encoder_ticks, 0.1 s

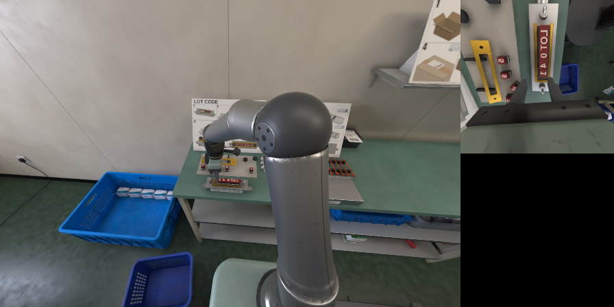R joints -28 23 6 108 -3 49 -60, 445 257 92, 0 0 -100, -100 -9 0, 42. Torso joints 458. Camera 13 157 652, 71 7 -70, 9 -100 0
1730,2311,2111,3277,2015,2605,1362,42,458

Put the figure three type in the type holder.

1753,2368,2150,3173,1988,2654,1216,42,457
